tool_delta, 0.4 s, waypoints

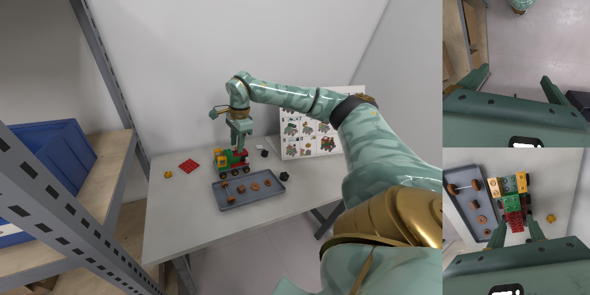R 58 321 454, 1 100 0, -37 0 93, 43. L -402 277 -334, 1 100 0, 20 0 -98, 110. Base. Head -42 36. Camera 430, 0 59 81, 100 0 0

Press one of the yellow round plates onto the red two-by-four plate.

R610523487500499448503 L500500500 B500500500 E500500
